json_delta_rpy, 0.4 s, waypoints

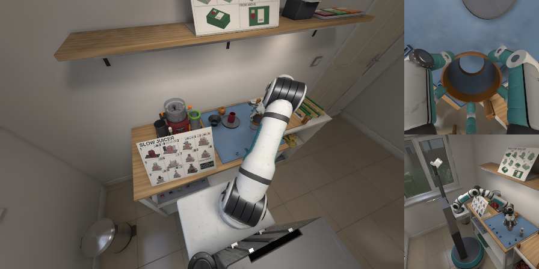R 525 -464 154, 4 0 -100, -2 -100 0, 97, tips 0 -57 146, 54 -19 146, 34 45 146, -34 45 146, -53 -18 146. Base. Head -20 52. Camera 13 158 857, 58 -21 -79, -34 -94 0

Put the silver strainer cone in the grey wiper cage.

{"arm": {"position": {"x": 38.5, "y": 126.7, "z": 72.0}, "rotation": {"roll": 0.5, "pitch": -6.1, "yaw": -2.7}, "grip": 0.52, "thumb": {"thumb_x": 0.0, "thumb_y": 22.0, "thumb_z": -4.0}, "index": {"index_x": -36.5, "index_y": 13.0, "index_z": -11.0}, "middle": {"middle_x": -23.0, "middle_y": -29.6, "middle_z": -10.5}, "ring": {"ring_x": 23.4, "ring_y": -29.5, "ring_z": -10.5}, "little": {"little_x": 36.5, "little_y": 13.0, "little_z": -11.0}}, "base": {"forward": -0.1, "left": -0.2, "turn_left": 0.0}}
